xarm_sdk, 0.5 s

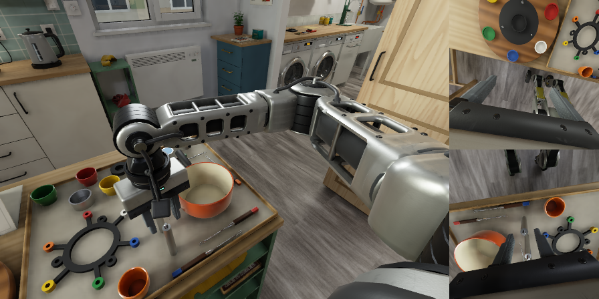R 386 -90 140, 0 0 -100, -8 100 0, 41. L 330 330 287, 0 0 -100, 0 -100 0, 110. Base. Head -34 37. Camera 112 -49 506, 66 -45 -61, -56 -83 0
right.set_servo_cartesian([386.4, -89.9, 140.0, -179.9, -0.2, -175.2])
right.set_gripper_position(318)
left.set_servo_cartesian([330.0, 329.8, 286.7, 180.0, 0.0, 0.1])
left.set_gripper_position(850)
base.move(0.0, 0.0, 0.0)
head.move(-34.3, 37.3)

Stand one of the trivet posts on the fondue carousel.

right.set_servo_cartesian([386.3, -89.9, 90.4, -180.0, -0.2, -175.2])
left.set_servo_cartesian([330.1, 329.7, 286.7, 180.0, 0.0, 0.1])
